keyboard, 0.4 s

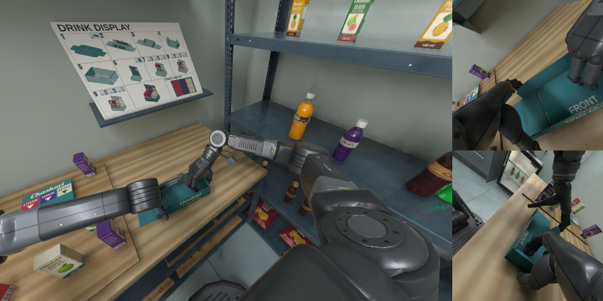R -94 534 387, 0 100 0, -82 -1 -58, 43, tips 15 17 124, 24 75 125, 6 76 125, -10 40 66, -22 39 59. L -239 517 296, 0 100 0, 58 0 -81, 96, tips 15 29 113, 21 -122 114, 4 -123 115, -12 -123 111, -29 -118 91. Base. Head -34 40. Camera 550, 1 66 75, 100 -2 0

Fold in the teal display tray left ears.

R> z2 index 0 1 1 L> a4 w2 e3 thumb 0 -10 6 index 0 -2 -1 middle 0 16 8 ring 0 17 9 little 0 16 12
